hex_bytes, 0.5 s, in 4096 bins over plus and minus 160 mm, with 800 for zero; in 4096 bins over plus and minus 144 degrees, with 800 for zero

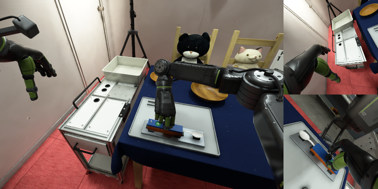R 105 438 351, 0 100 -1, 3 -1 -100, 31, tips 15 24 124, 24 70 125, 6 70 125, -10 40 66, -22 39 60. L -293 221 321, 0 100 0, 12 0 -99, 96, tips 15 12 123, 21 -106 124, 4 -106 125, -13 -107 122, -28 -104 102. Base. Camera 516, 0 63 77, 100 0 0

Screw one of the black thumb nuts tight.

7EE80B8018028025B6AE58008008008008008008008008008008008008008008007F9802801800800800000800800800800800800800800800800800800800800800800800800
